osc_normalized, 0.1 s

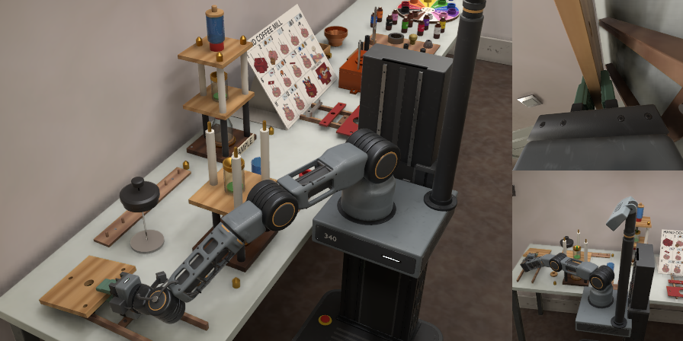R 626 -440 885, 2 -98 -19, 0 19 -98, 14. Base. Camera 1388 480 2006, -70 -44 -57, -52 86 -3

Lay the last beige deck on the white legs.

[0.000, 0.000, 0.000, 0.000, 0.000, 0.000, 1.00, 0.000, 0.000, 0.000]
